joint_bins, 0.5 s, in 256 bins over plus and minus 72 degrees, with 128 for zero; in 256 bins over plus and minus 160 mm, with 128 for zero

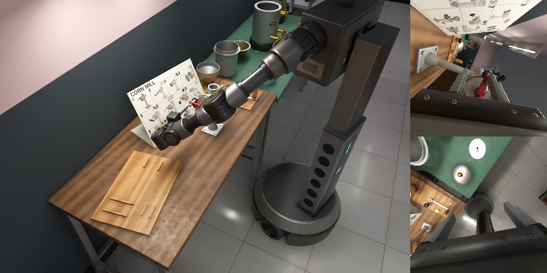R joints 138 45 -120 132 -73 29 -163, 401 -299 441, 0 0 -100, -42 -91 0, 110. L joints 29 60 -66 38 4 103 -27, 429 533 186, 28 -96 0, 18 6 98, 46. Torso joints 854. Base. Camera -461 1299 1155, 51 -51 -69, -71 -70 -1

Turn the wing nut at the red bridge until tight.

128 128 128 128 128 128 128 255 116 141 138 152 113 117 138 108 128 128 128 128
